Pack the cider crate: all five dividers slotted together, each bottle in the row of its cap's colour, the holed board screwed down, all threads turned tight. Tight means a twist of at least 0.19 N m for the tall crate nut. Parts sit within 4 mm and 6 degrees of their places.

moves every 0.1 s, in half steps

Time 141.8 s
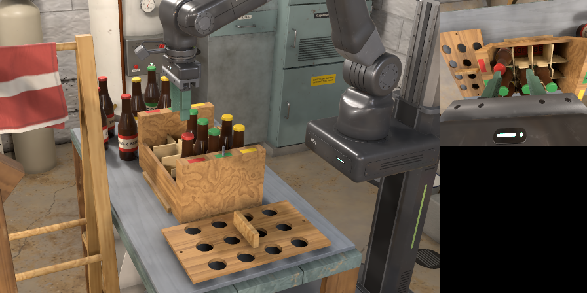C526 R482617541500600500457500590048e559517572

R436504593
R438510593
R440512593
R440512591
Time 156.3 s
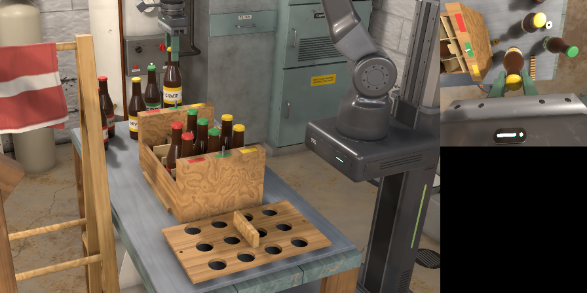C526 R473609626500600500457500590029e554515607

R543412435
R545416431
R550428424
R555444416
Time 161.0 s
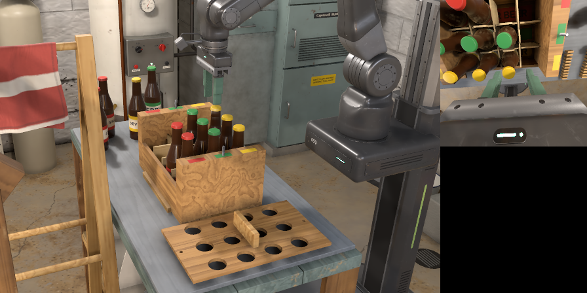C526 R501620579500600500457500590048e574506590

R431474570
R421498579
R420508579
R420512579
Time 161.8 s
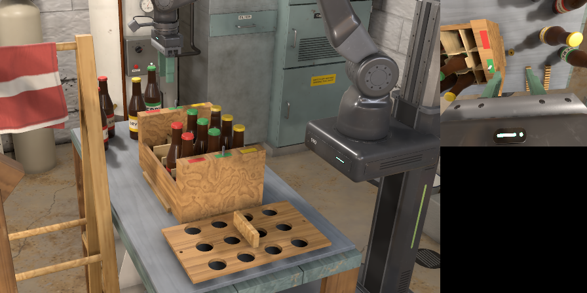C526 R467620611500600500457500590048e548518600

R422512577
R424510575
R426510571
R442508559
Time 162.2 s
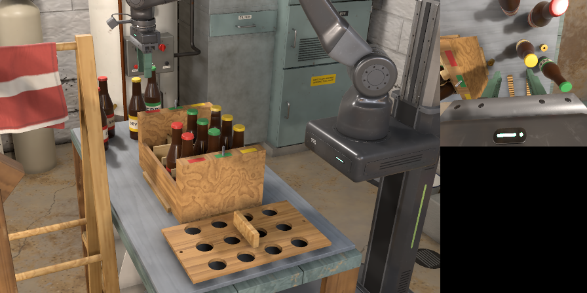C526 R450623628500600500457500590048e534530607

R461506539
R482500518
R495498505
hold
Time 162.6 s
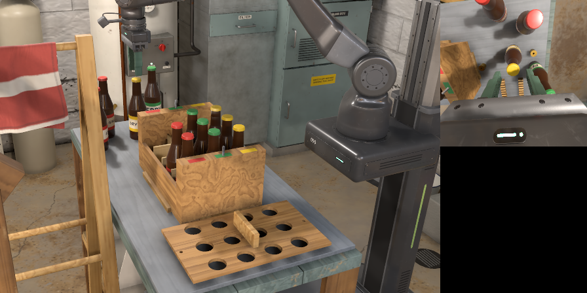C526 R444624633500600500457500590048e529535610

hold
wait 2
R504498497
R504496497
hold
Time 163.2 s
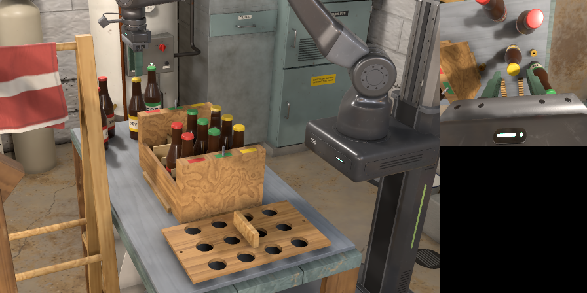C526 R444624633500600500457500590048e529535610

hold
hold
R502516498
R502536498
R502548498
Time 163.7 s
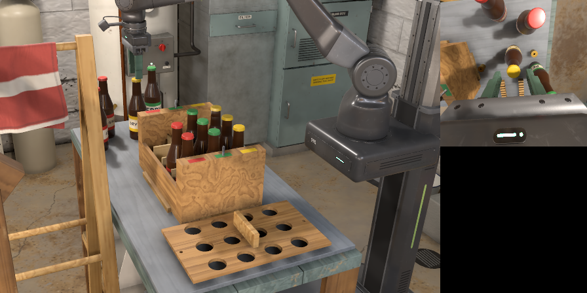C526 R444628633500600500457500590048e528536610

R504548499
R504538499
R504528499
R502514498
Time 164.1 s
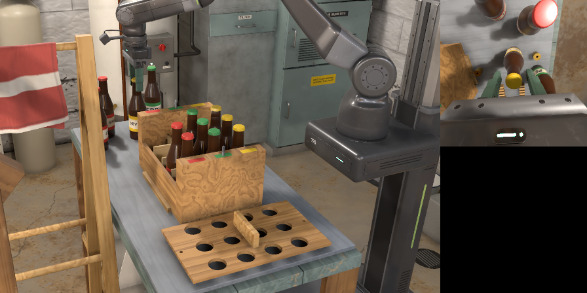C526 R444636633500600500457500590048e526539610

hold
hold
R502496500500500500460
R502498500500500500460
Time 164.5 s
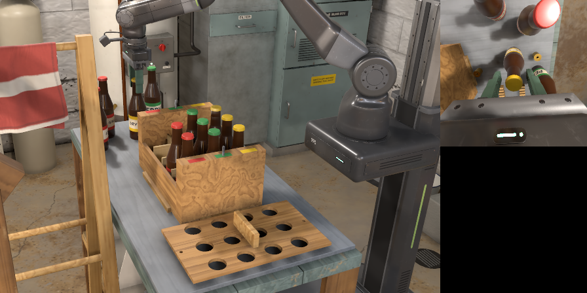C526 R444637633500600500457500590048e526539610

R504498501500500500460
R504498499500500500460
R502496498500500500490
R502496498500500500490
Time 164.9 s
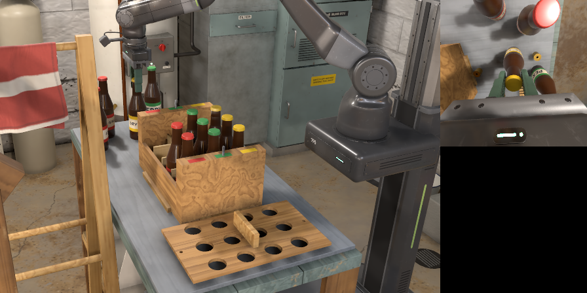C526 R444637633500600500457500590029e526539610

R502494498500500500490
R504478497
R509456495
R517428490
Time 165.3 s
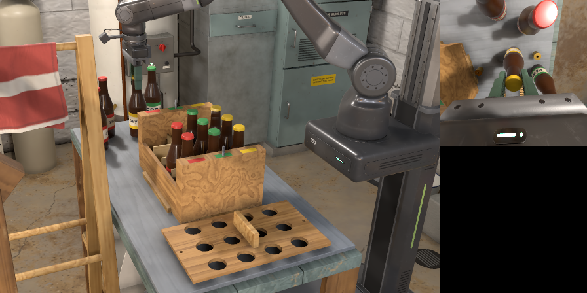C526 R445633632500600500457500590029e527538610

R527410481
R538404469
R549408460
R558414455
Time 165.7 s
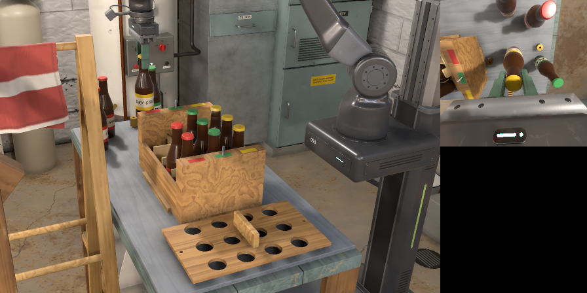C526 R452615626500600500457500590029e538526607

R563416451
R563418449
R565418452
R565420450
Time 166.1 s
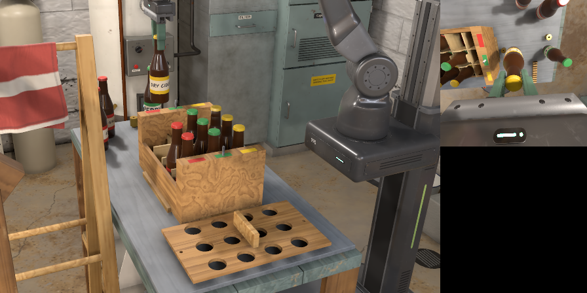C526 R465598616500600500457500590029e553515602

R567424448
R572434443
R578446439
R583462434
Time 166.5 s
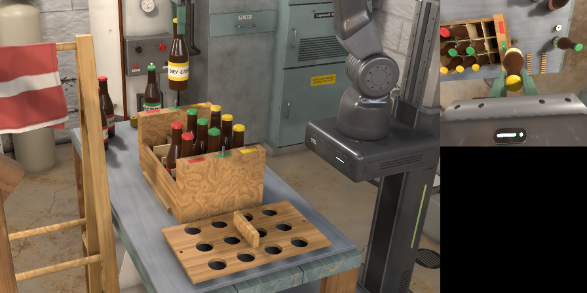C526 R480585604500600500457500590029e570507599

R583480434
R574514439
R563542451
R540552471
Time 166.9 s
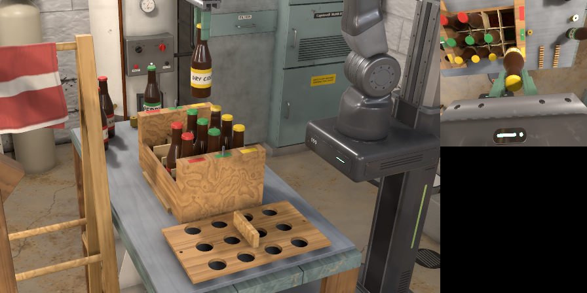C526 R495587592500600500457500590029e584503597

R518544488
R504524497
R502506500
hold
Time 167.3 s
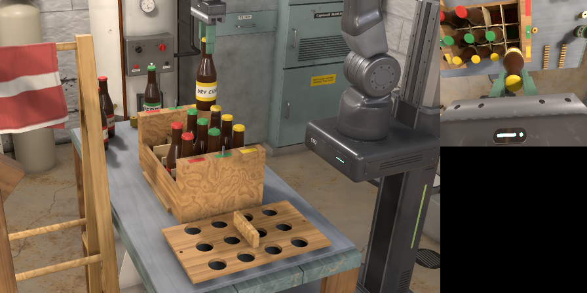C526 R497594590500600500457500590029e584503597

R504496501
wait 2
R500506500
R500518500
R500532500
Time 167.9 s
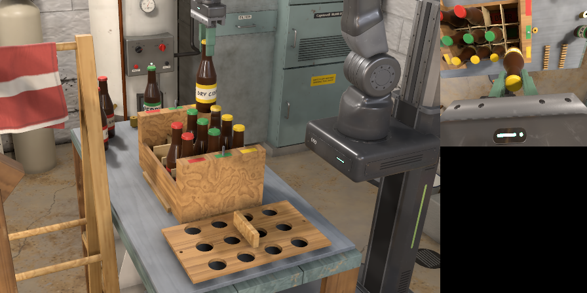C526 R497595590500600500457500590029e583503597

R500542500
R502558500
R504570501
R504576501
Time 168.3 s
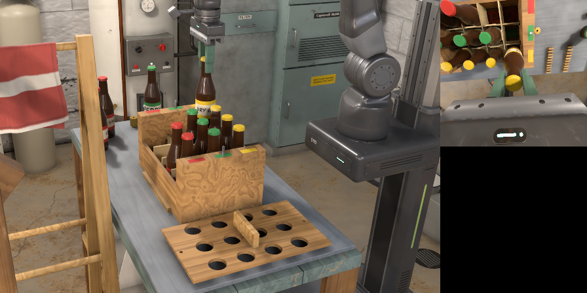C526 R497609590500600500457500590029e577504595

R502578500
R502578500
R502574500
R504560501
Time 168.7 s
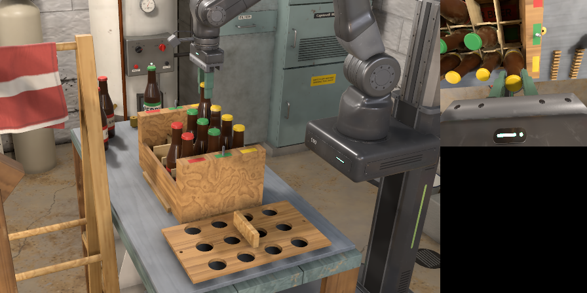C526 R497624590500600500457500590029e568508593

R504544501
R504528501
R504520501
R502510500
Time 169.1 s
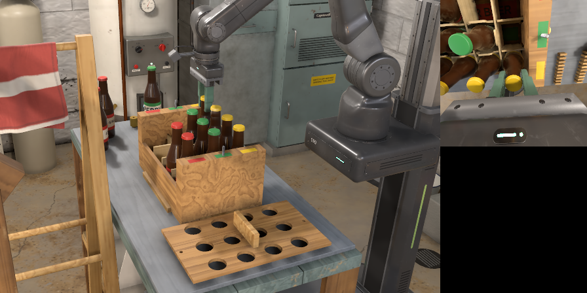C526 R497634590500600500457500590029e563511591

hold
hold
R502500500500500500519
hold
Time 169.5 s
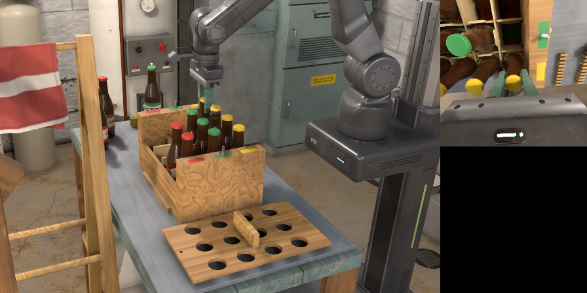C526 R497635590500600500457500590029e562511591

hold
hold
hold
hold
R502494500
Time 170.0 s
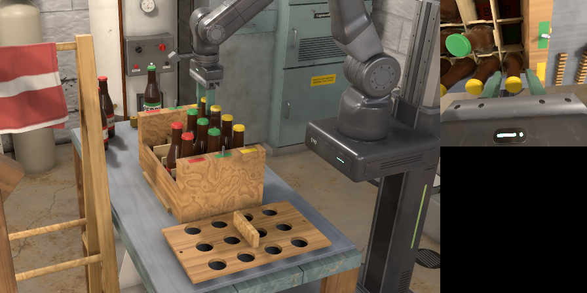C526 R497635590500600500457500590048e562511591

R502470500
R499444504
R492420519
R479414538
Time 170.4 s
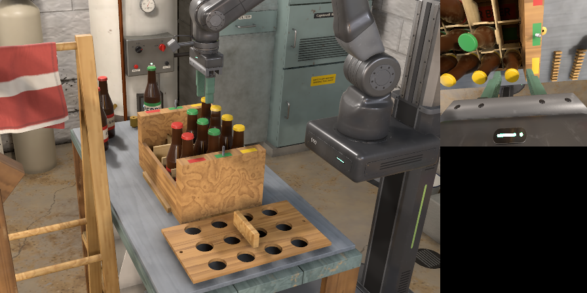C526 R496625592500600500457500590048e568508593

R462438562
R449472584
R442498595
R441510597
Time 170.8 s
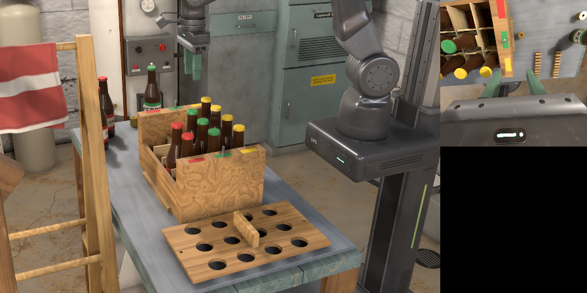C526 R486616608500600500457501590048e564509599

R442512595
R442512595
R442512595
R442512595
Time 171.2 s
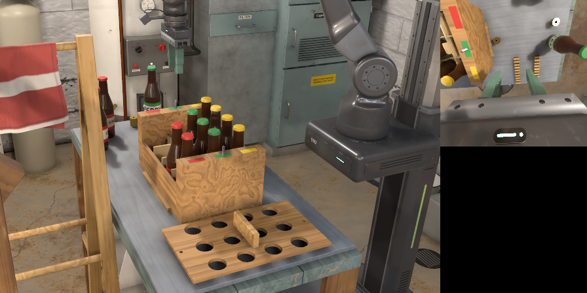C526 R474619626501600499457501590048e551517608

R442512595
R444512596
R444512594
R447510588
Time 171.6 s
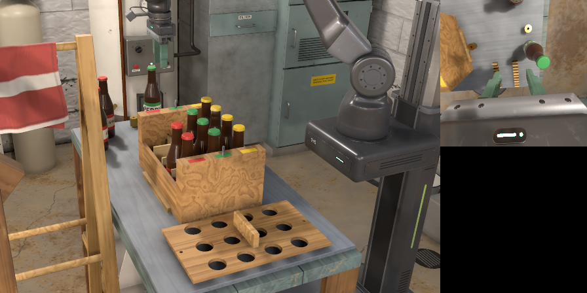C526 R461622647501600500457501590048e538527618

R459508571
R472506549
R487502525
hold
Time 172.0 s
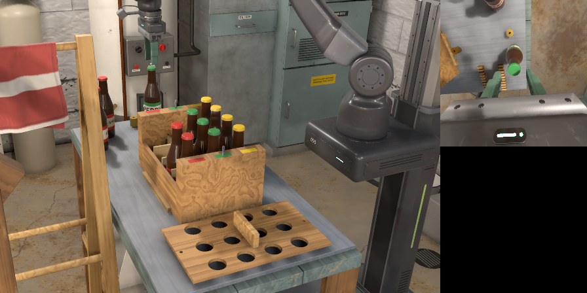C526 R452624661501600500457501590048e532535624

hold
hold
R502516496
R502534496
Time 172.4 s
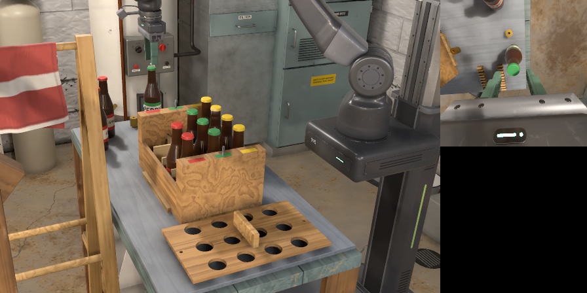C526 R452625661500600500457500590048e532535624

R502548498
R502546500
R502538498
R504528499
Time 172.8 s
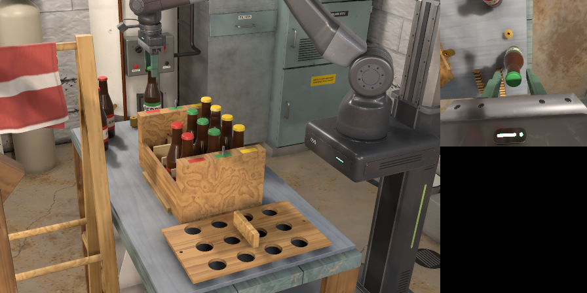C526 R452635661501600500457500590048e529538624

R504514499
hold
hold
R502496498500500502460
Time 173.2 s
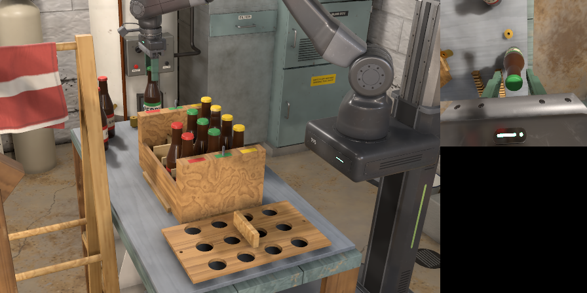C526 R453637661500600500457500590048e528539624

R502498498500500502460
R502498500500500500460
hold
hold
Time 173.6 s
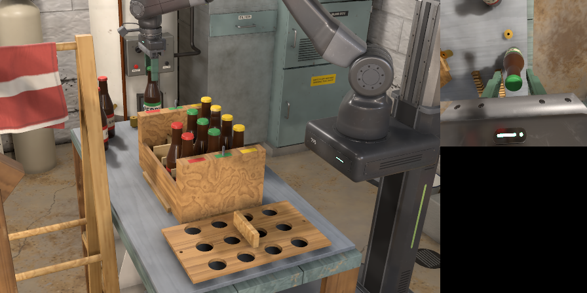C526 R452637661500600500457500590048e528539625

hold
hold
R502498498500500500469
R502494498
R504478497
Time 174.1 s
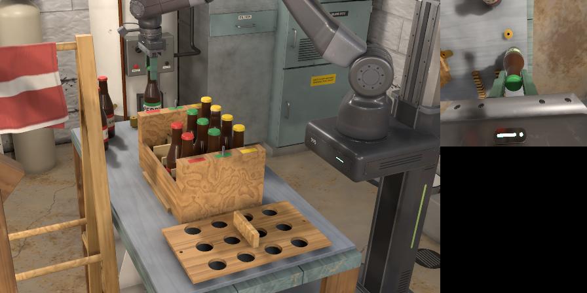C526 R452637661500600500457500590029e528539625

R505456493
R510432481
R516416466
R523412446
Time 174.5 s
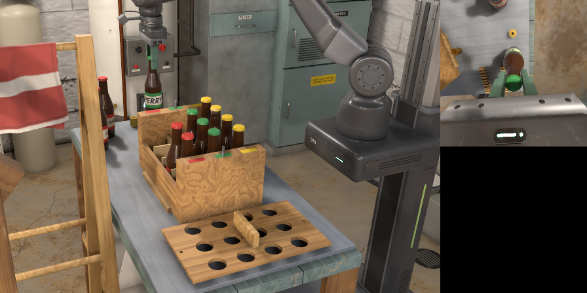C526 R454625657501600500457501590029e533533622

R529418431
R532428421
R535434418
R535436416
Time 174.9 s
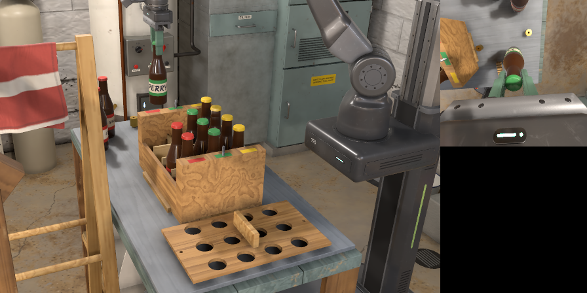C526 R459612643500600500457500590029e544522613

R535434416
R535434416
R535436416
R535438414
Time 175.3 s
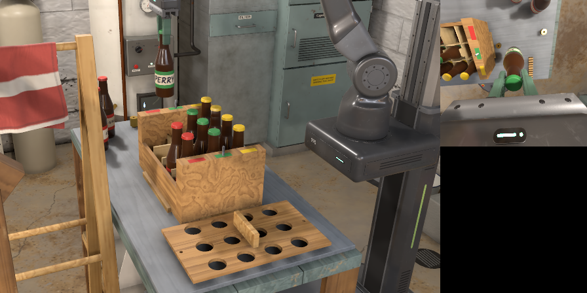C526 R467597623500600500457500590029e555514605

R535440414
R536444410
R538450408
R540460404
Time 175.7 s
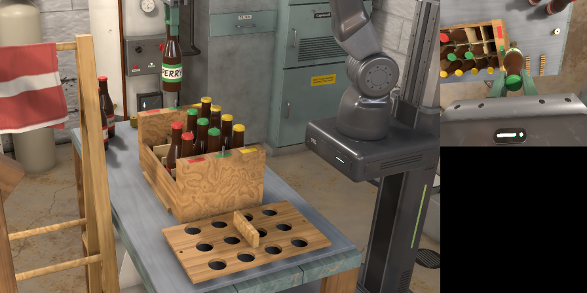C526 R474586604500600500457500590029e565509598

R538474404
R535508414
R529538429
R520548456500500500500
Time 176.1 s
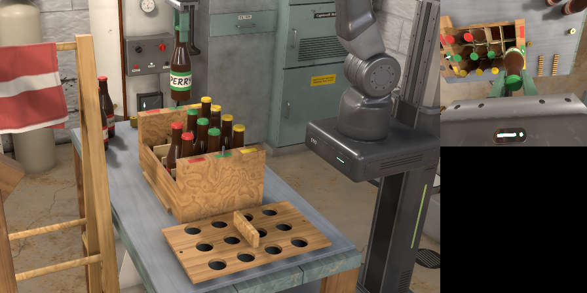C526 R481586587500600500457500590029e571507593

R510542481
R504524497
hold
hold
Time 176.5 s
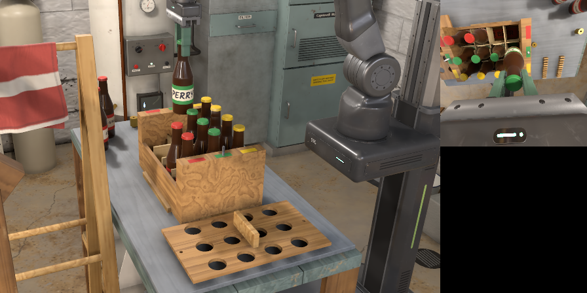C526 R482594583500600500457500590029e570507592

hold
hold
hold
R504498502
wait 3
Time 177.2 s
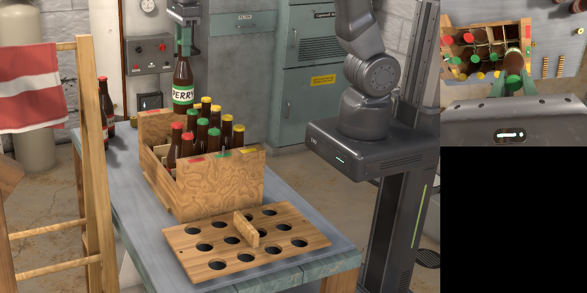C526 R482594583500600500457500590029e570507592

R500518500
R500544500
R500566500
R502576500
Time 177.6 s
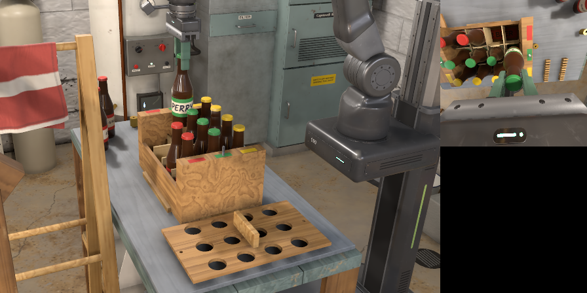C526 R482603583500600500457500590029e567509591

R504578501
R504580501
R502580498
R502578498
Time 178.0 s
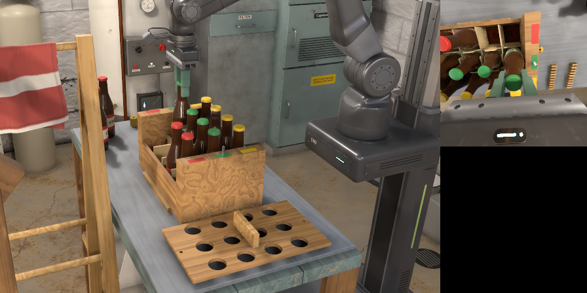C526 R482623583500600500457500590029e560512589

R504564501
R504548501
R504532501
R502522500
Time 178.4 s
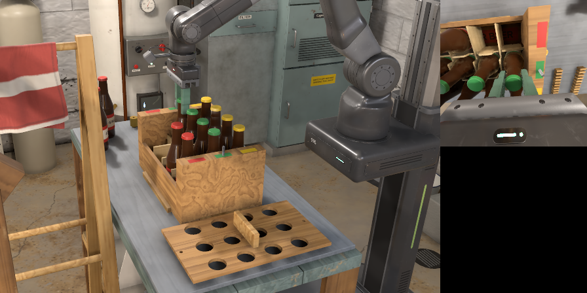C526 R482633583500600500457500590029e554516587

R502510500
hold
hold
R504498501500500500519
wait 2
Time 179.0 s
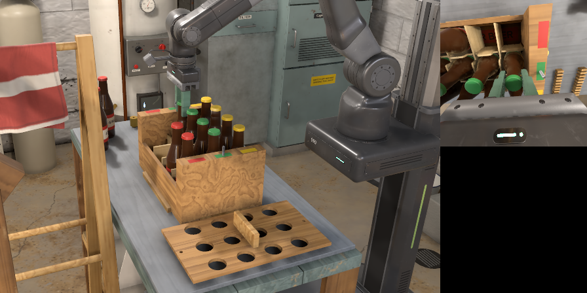C526 R482635583500600500457500590029e553517587

R502498500
hold
hold
R502486500
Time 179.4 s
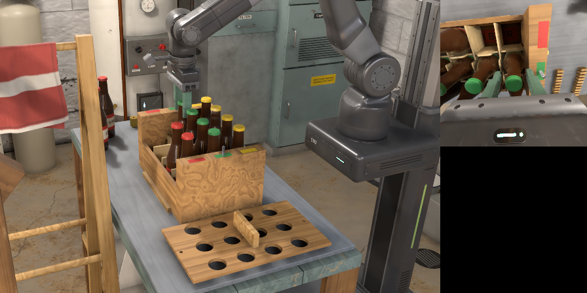C526 R482635583500600500457500590048e553517587

R500462500
R491434505500500502500
R478416511499500504500
R455424523497500506500
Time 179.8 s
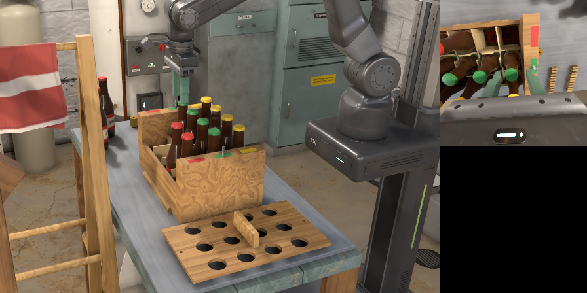C526 R480622584499600500457500590048e558513589

R427454535495500507500
R408486545495500509500
R401506546497500510500
R401512546497500512500
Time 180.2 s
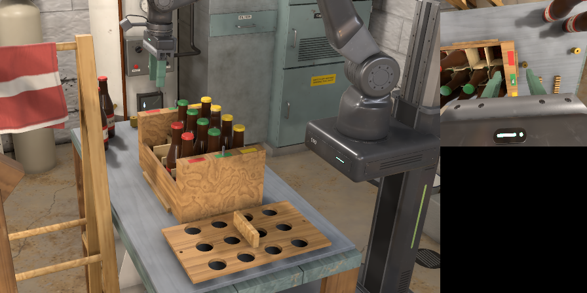C526 R464617592494600497457500590048e549518593

R403514546495500511500
R403514546495500511500
R401514546497500512500
R404514544497500512500
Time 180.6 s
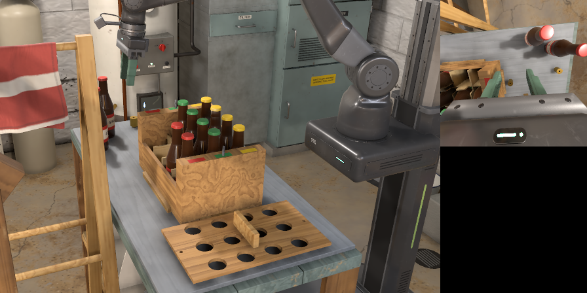C526 R440620603486599493457500590048e535529598

R406514543495500511500
R419512538495500511500
R440508529
R466504516499500506500
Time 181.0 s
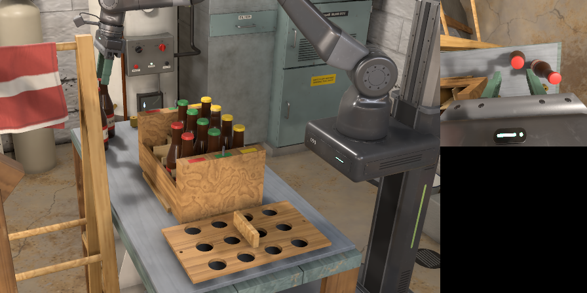C526 R422623611480597490457501590048e523542602

R487500506
hold
hold
hold
hold
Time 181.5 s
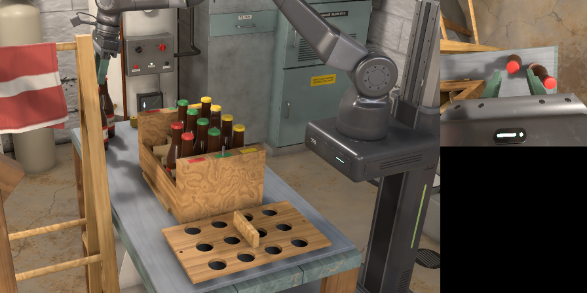C526 R420624612478597490457500590048e522543603

hold
R502498496
hold
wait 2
R500516498
